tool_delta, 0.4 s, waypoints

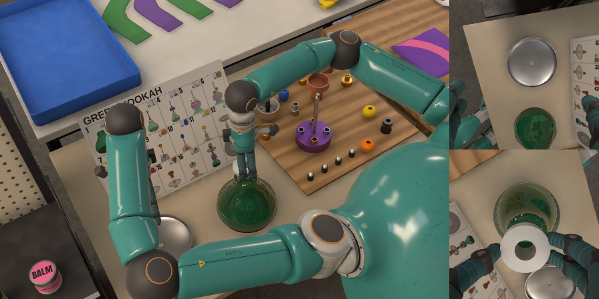R -7 1035 826, 0 100 1, 15 1 -99, 48, tips 0 -33 145, 12 32 146, -12 32 146. L -228 958 690, -1 100 0, -31 0 95, 126, tips 0 75 145, 12 -74 147, -12 -74 147. Base. Camera 1231, -4 76 65, 100 5 0

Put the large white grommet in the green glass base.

R503503518500500501486t500510498i500491498m500491498 L499500500 B500500500
